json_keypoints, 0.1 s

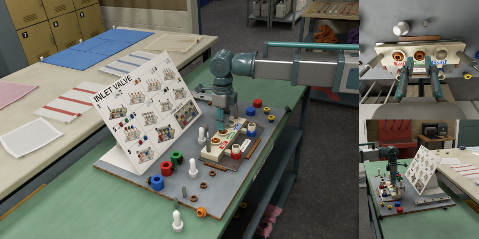R 678 116 95, 0 0 -100, -1 -100 0, 28. Camera 288 939 709, 48 -69 -54, -85 -52 -9
{"arm": {"points": [678.3, 116.0, 214.7, 678.6, 140.2, 94.8, 678.2, 92.5, 94.7]}}

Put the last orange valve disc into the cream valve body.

{"arm": {"points": [671.1, 145.9, 262.9, 668.5, 172.5, 143.0, 673.8, 119.8, 142.9]}}
